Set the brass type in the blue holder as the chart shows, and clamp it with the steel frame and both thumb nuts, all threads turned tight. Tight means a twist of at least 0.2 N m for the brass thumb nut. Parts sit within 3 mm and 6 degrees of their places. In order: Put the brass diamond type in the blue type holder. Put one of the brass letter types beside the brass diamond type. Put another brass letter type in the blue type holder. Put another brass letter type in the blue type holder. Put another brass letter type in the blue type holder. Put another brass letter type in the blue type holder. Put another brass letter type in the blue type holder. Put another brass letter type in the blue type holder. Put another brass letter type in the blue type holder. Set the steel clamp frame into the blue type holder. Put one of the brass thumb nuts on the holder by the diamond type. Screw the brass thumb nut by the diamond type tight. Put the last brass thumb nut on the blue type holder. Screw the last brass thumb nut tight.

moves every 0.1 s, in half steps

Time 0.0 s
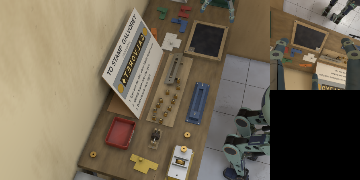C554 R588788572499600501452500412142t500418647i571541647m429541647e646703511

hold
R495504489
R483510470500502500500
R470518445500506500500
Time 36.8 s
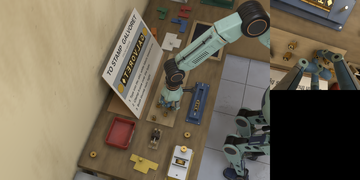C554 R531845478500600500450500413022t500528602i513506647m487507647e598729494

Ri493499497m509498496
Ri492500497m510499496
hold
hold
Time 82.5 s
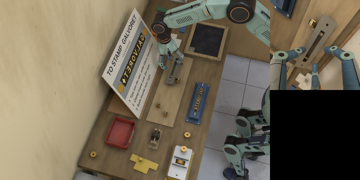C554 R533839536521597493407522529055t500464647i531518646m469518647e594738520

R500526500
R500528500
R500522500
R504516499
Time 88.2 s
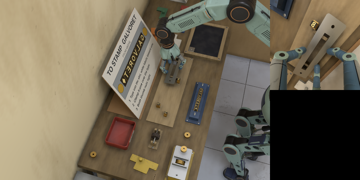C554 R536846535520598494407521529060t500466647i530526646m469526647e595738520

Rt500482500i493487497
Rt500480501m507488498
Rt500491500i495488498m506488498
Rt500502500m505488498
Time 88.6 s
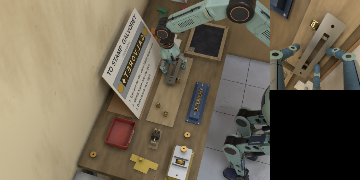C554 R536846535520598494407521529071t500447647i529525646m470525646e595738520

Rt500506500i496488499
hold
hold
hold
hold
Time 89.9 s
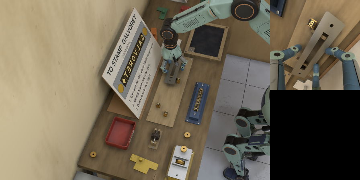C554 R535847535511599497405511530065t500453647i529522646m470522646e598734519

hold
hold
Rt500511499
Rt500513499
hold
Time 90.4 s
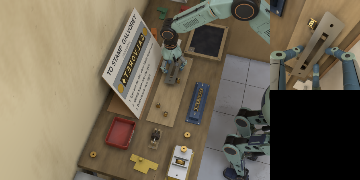C554 R535847535510599497405511530060t500460647i529522646m470522646e598734519

Rt500508500
Rt500512499
Rt500516498
Rt500518497
hold
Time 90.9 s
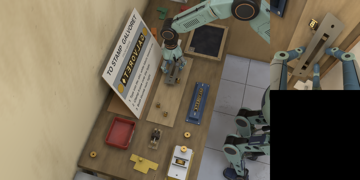C554 R536846535511599497405511530056t500465648i528523646m471523646e598733519

Rt500502498
hold
Rt500502496
Rt500505496
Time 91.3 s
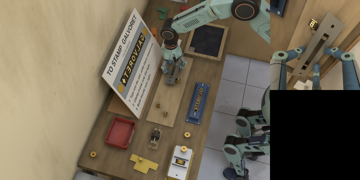C554 R536847535511599497405511530057t500463647i528522646m471522646e598734519

R504500499t500501500i502497500m498497500
R504490499499500496500i499493499m501494500
R502480499497500492500t500506500i493490497m507491498
R494480502495500486500t500512497i486485494m514486495
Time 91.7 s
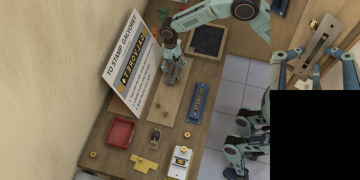C554 R536845535513599496406514530056t500465646i528522646m471522646e597734519

R488490507495500484500
R489502505496500488500t500495502i506499501m495499501
R490510503498500494500i512506504m488505503
R494514502
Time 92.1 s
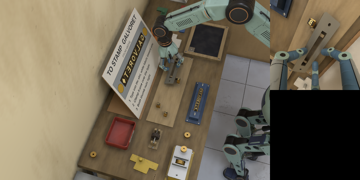C554 R534844536521597493407522529046t500467646i526516645m474516645e593740520

R498514501
R502510499
R504508499i501500500
R506506498
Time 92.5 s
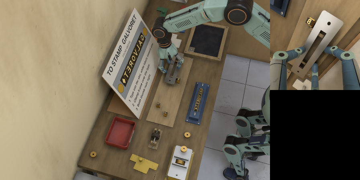C554 R534846536522597493407523529055t500464647i531518646m469518646e592741521

R510506497t500499500
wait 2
Ri500498500m500498501
hold
Rt500497501i500497500
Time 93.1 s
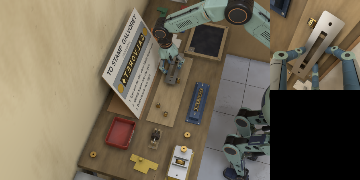C554 R535847536522597493407523529056t500465646i531520646m469519647e593740521

R504502499502500503500
R506502498502500506500m500497500
R508500497502500506500t500497501i500497500
R508500497502500506500
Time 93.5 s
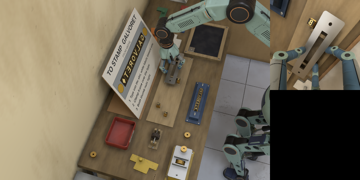C554 R535846535518598494406519530056t500465646i531520647m469520647e594738520

R509502496t500497501i500496500
Ri500495500m500496499
Rm500495499
Rt500497501i500493500m500494499
hold
Rm500493499
Rt500488500i500492499
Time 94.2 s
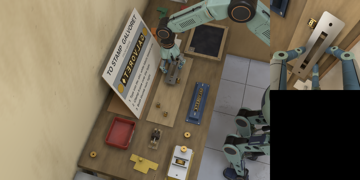C554 R535846535517598495406517530058t500464647i531520647m468520647e595737520

Rt500483500
Rt500482499
Rt500492499i501493499
Rt500502500
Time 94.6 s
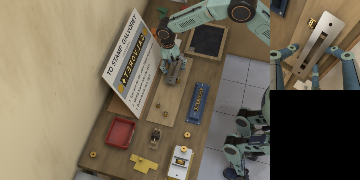C554 R535846535516599495406517530069t500446646i531520647m468520647e595737520

Rt500506500
Rt500506501i501493500
hold
hold
hold
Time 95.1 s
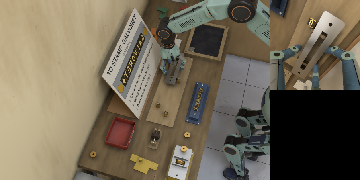C554 R535846535516599495406517530065t500453647i531520647m468520647e595737520

R509502499501500504500
R510502497503500510500
R510502497505500514500
R509502496506500515500
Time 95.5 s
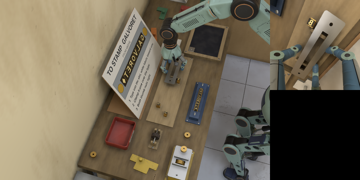C554 R535847535511599497405511530065t500453647i531520647m469520647e598733519

R509502496505498514500
R509500496504498512500
hold
R508500497501500502500
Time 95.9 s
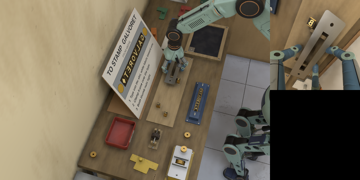C554 R535847535500600500405500530065t500453647i531520647m468520647e601730518

hold
hold
Rt500511499
Rt500515499
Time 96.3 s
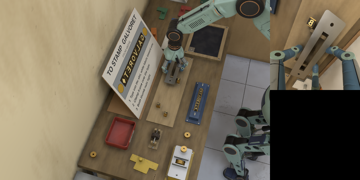C554 R535847535500600500405500530062t500458647i531520647m468520647e601729518

Rt500513500
Rt500515499
Rt500517498
Rt500519496
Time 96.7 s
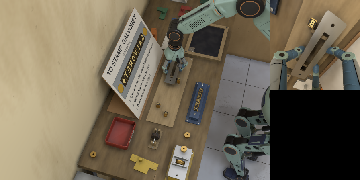C554 R536847535500600500405500530061t500462648i531522647m468522647e601729518

Rt500522494
hold
hold
hold
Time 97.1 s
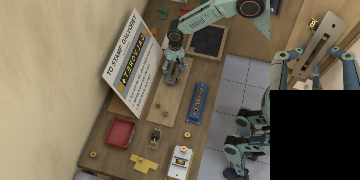C554 R536847535500600500405500530061t500464648i532524647m468524647e601729518

hold
R500482500
R502464496
R512456476
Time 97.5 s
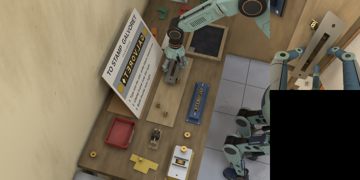C554 R536844535500600500405500530061t500464648i532524647m468524647e603728518

R523458453501500502500
R535474432
R541488418501500502500
R545496413500500503500
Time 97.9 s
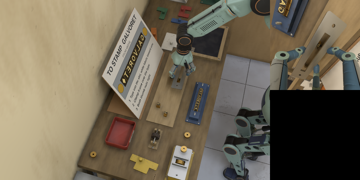C554 R543838521499600501405499530060t500465648i532524647m468524647e610720511

R547498411500500503500
R547498411501500502500
R545498413501500502500
R544498414
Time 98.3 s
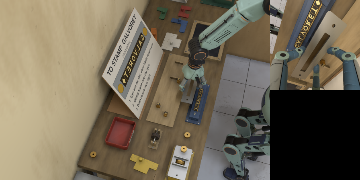C554 R553838502497600503405496530060t500465648i532524647m468524647e617714504

R543500419498500501500
R534506435498500501500
R522510459t500497500
R510510480t500480504
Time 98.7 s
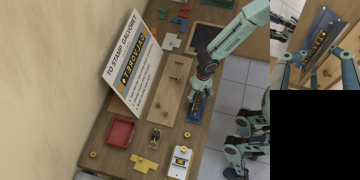C554 R561840487495600502405495530047t500475645i532514647m468514646e620712499

Rt500485504
R500502500500500500500t500496501
Rt500503499
Rt500503499
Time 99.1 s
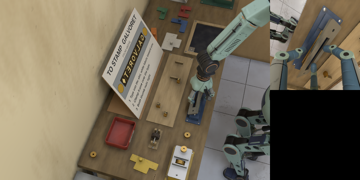C554 R561840487495600502405495530053t500466647i532514647m468514646e620712499

hold
Rt500501500
hold
hold
R492494503497500490500
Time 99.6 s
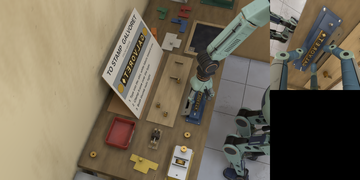C554 R561840487495600502405495530052t500468647i532513647m468514646e619712499

R484486509492500476500
R473490514484502455500
R465498516477502435500
R463508514476502430500
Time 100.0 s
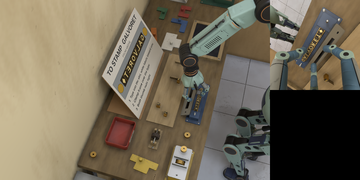C554 R557838489527596492409528529052t500468647i532513647m468514646e606722501

R469516512480500443500
R484514509488500464500
R495506504495500484500
hold
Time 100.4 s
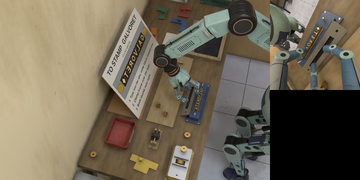C554 R553840491553583483421555525052t500468647i532513647m468514646e591738503

hold
Rt500504500i502506500m498506501
Rt500508503i508510500m491510501
Rt500508503
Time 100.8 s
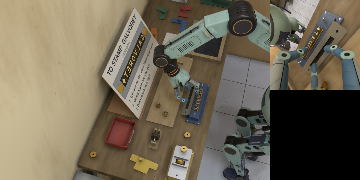C554 R553840491553583483421556525054t500471647i534518647m466518647e591738503

Rt500510501m493505500
Rt500514498i503502500
hold
hold
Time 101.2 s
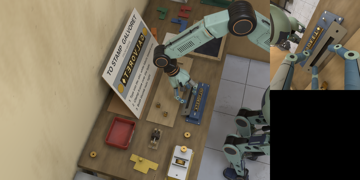C554 R553840491553583483421556525055t500486647i540523647m460523647e591738503

hold
hold
Rt500502500
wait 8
R503502500
R504506499498500501500
